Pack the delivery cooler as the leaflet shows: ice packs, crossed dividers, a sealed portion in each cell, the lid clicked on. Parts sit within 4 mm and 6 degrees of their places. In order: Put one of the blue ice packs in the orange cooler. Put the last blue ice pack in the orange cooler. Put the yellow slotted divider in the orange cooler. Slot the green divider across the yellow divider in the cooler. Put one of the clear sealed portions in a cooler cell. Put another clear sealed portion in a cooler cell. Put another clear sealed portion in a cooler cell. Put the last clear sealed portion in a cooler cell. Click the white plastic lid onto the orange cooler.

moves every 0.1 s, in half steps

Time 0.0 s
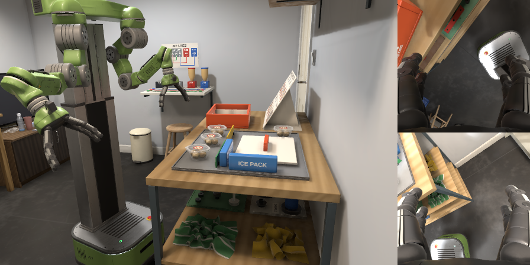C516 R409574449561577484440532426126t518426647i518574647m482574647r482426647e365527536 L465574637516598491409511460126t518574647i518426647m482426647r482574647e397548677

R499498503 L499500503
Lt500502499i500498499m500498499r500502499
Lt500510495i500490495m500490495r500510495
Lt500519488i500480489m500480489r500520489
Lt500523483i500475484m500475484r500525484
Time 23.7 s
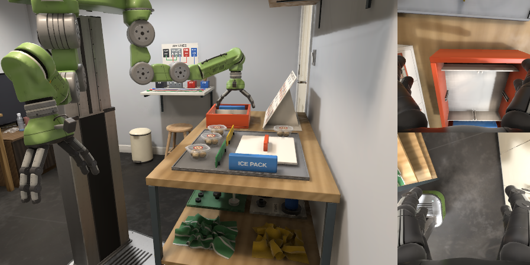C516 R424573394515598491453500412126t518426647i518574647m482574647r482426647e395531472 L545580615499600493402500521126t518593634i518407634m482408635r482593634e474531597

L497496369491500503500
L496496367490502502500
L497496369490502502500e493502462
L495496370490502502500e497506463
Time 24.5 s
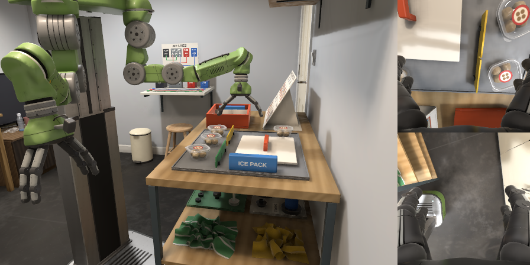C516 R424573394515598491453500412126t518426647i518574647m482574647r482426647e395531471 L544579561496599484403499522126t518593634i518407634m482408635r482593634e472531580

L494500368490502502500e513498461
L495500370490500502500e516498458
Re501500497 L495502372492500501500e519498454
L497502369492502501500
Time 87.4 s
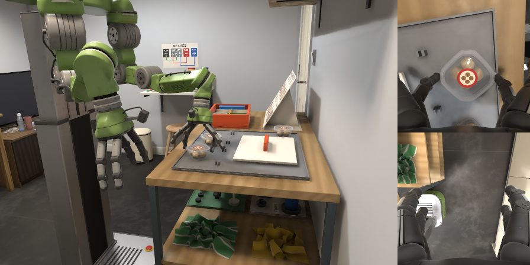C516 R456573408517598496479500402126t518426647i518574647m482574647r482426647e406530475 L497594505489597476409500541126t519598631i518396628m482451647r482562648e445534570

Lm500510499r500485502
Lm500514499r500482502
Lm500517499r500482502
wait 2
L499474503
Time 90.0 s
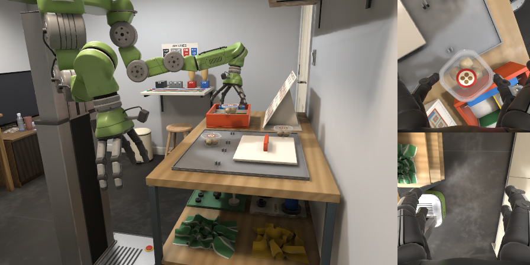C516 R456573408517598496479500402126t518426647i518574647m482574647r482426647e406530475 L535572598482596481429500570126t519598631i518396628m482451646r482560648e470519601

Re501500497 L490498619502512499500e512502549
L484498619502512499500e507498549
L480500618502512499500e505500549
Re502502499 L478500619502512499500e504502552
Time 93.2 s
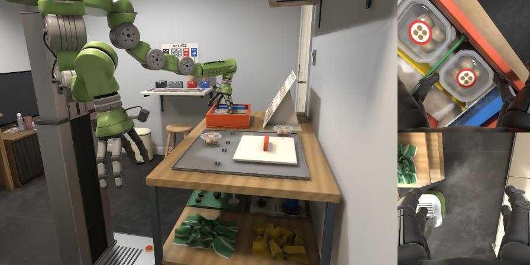C516 R456573408517598496479500402126t518426647i518574647m482574647r482426647e406530475 L530593666478596486446500584126t519598631i518396628m482451646r482560648e478526634

L497502499
hold
hold
Lm500491500r500506500
Lm500488499
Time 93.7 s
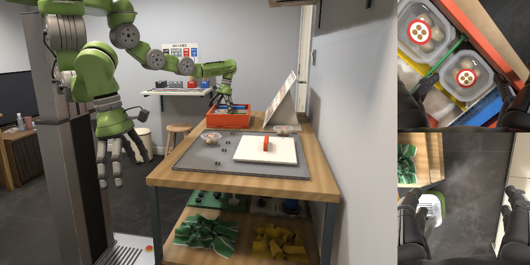C516 R456573408517598496479500402126t518426647i518574647m482574647r482426647e406530475 L530593666478597486446500584126t519598631i518396628m482451646r482560648e478526634

Lm500487498r500506499
Lm500485498r500505499
Lm500485497
Lr500506498
Lr500507497
Lr500508496
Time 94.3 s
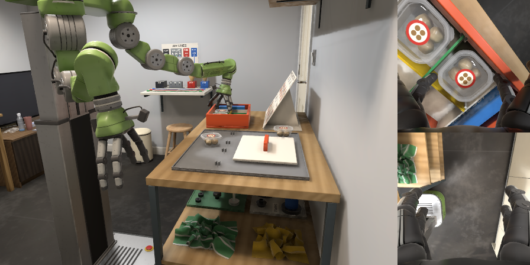C516 R456573408517598496479500402126t518426647i518574647m482574647r482426647e406530474 L529593667478597487446499584126t519598631i518396628m482446646r482562649e478526634

Lr500509496
Lm500487497r500511496
Lr500511497
Lr500508498
L501494497r500505500
L501472497501496502500r500503501
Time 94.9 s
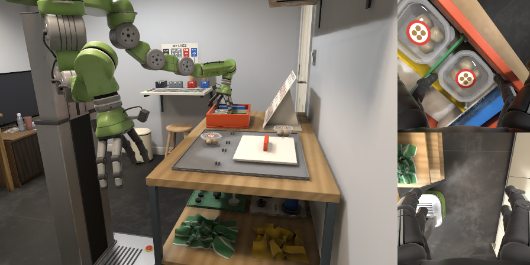C516 R456573408517598496479500402126t518426647i518574647m482574647r482426647e406530474 L529593666478596486446500584126t519598631i518396628m482445646r482562648e478526634

L505448490500492500500r500501502
L515442454502478499500m500490499r500502501
L521452413500464500500m500503501r500499500
L527468383500454500500m500510502r500499498
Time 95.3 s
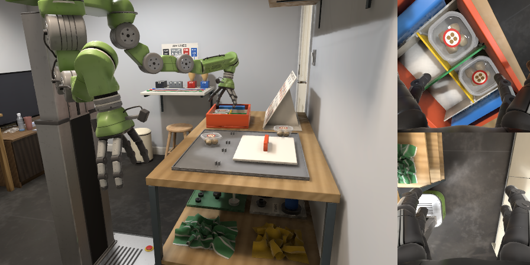C516 R456573408517598496479500402126t518426647i518574647m482574647r482426647e406530474 L534582655481597483431500573126t519598631i518396628m482437645r482564649e478523630

L525480371498448501500m500510502r500501498
L522490364498440501500m500507501r500501498
L516490364498436501500m500504501
L510492364498434501500
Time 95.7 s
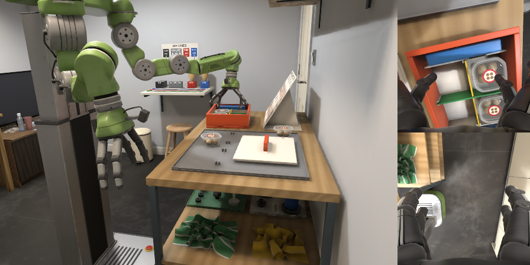C516 R456573408517598496479500402126t518426647i518574647m482574647r482426647e406530475 L538581630489597478409500542126t519598631i518396628m482445646r482564647e473523617

L501494363496432501500e456516437
L492496362496430500500e447526436
L486496362497428499500
L477500363498430501500
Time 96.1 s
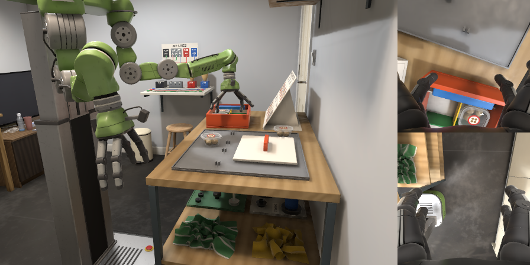C516 R456573408517598496479500402126t518426647i518574647m482574647r482426647e406530475 L537580599504597475401500487126t519598631i518396628m482446647r482564647e461527603

L469502364498430501500e432526444
Re501502497 L462504369497432499500e433544450
Re502498499 L457506371497434499500e437550455
L447506374498438501500e439538463
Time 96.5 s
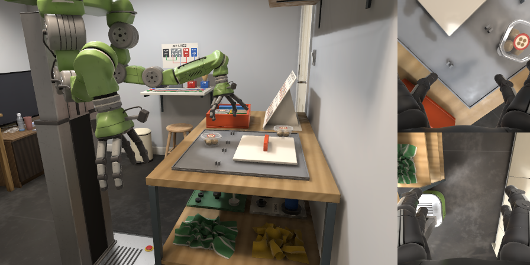C516 R456573408517598496479500402126t518426647i518574647m482574647r482426647e406530475 L530580571516597480419501442126t519598631i518396628m482446647r482564647e447535592

Re502500499 L438510378498442501500e443536468
L435512387498450501500e448526474
L437512398498456501500e456514480
L447510419498468501500e471512485
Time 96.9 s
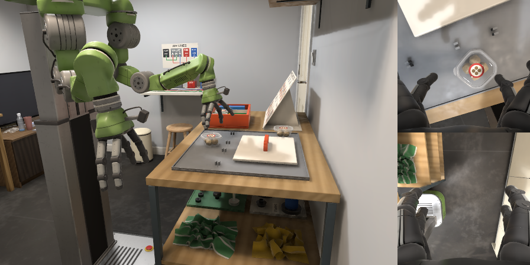C516 R456573408517598496479500402126t518426647i518574647m482574647r482426647e406530475 L517583548522597487444501417126t519598631i518396628m482446647r482564647e435540587

Re501502497 L462508444498480501500e485516488
L480504473498490501500
L493500492
hold
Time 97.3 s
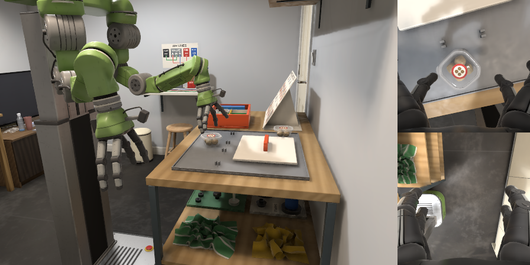C516 R456573408517598496479500402126t518426647i518574647m482574647r482426647e406530474 L513584543523597488450501414126t519598631i518396628m482446647r482564647e433542585

hold
hold
hold
L500500504
hold
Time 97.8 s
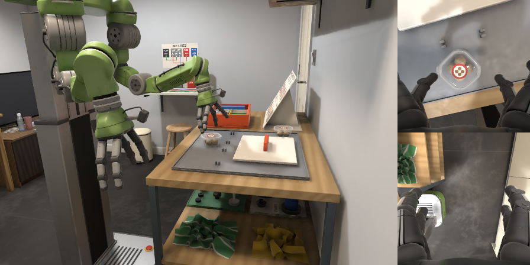C516 R456573408517598496479500402126t518426647i518574647m482574647r482426647e406530474 L514584543522597487449501414126t519598631i518396628m482446647r482564647e433542585

hold
hold
L497498503m500494500r500492500
hold
L499498503m500494500r500492500
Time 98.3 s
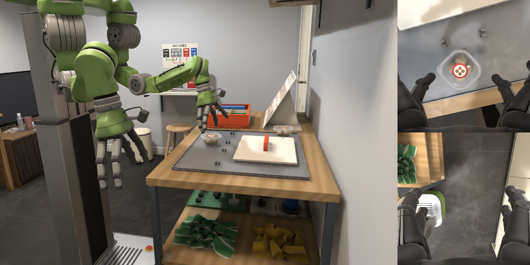C516 R456573408517598496479500402126t518426647i518574647m482574647r482426647e406530474 L513584543522597487449501414126t519598631i518396628m482441647r482558646e433542585

Lm500495500r500496500
Lm500495500
L499500503m500495500
Lm500495500r500499500
Lm500495500
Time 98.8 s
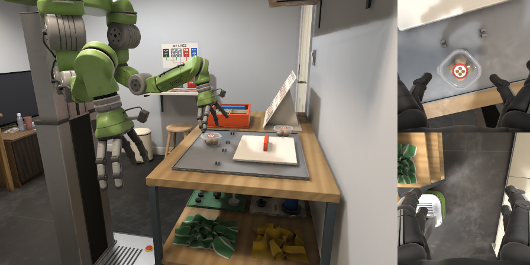C516 R456573408517598496479500402126t518426647i518574647m482574647r482426647e406530474 L514584543522597487449501414126t519598631i518396628m482435647r482555646e433542585

hold
hold
L499510503
L499524503
L499534503
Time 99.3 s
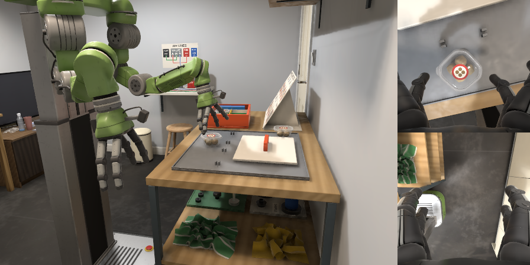C516 R456573408517598496479500402126t518426647i518574647m482574647r482426647e406530474 L514586543522597487450501414126t519598631i518396628m482431647r482555646e433543586

L498538501
L499534503
L497526503
L499512503
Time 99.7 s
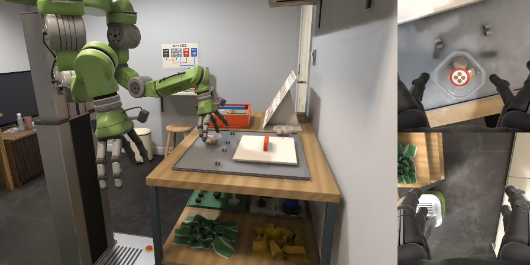C516 R456573408517598496479500402126t518426647i518574647m482574647r482426647e406530474 L514593543522597488449500414126t519598631i518396628m482431647r482555646e432546586

hold
hold
hold
Lm500508501r500490500
Lm500513502
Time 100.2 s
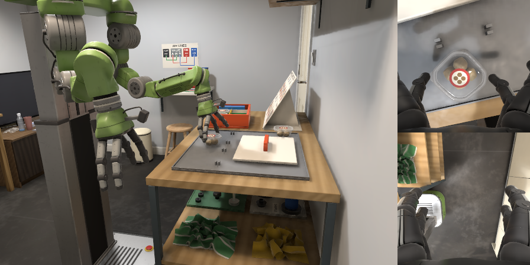C516 R456573408517598496479500402126t518426647i518574647m482574647r482426647e406530474 L514594543522597487449501414126t519598631i518396628m482432647r482553646e432546586

Lm500513502
Lm500513502r500493500
Lm500518502r500490500
Lr500485500
Lr500483499
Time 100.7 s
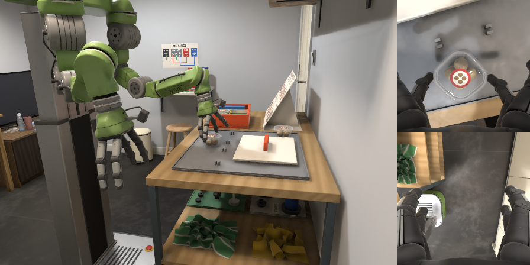C516 R456573408517598496479500402126t518426647i518574647m482574647r482426647e406530474 L514594543522597487449501414126t519598631i518396628m482440648r482549646e432546586

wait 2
L498478501
L498458501
L499444503
L497446503
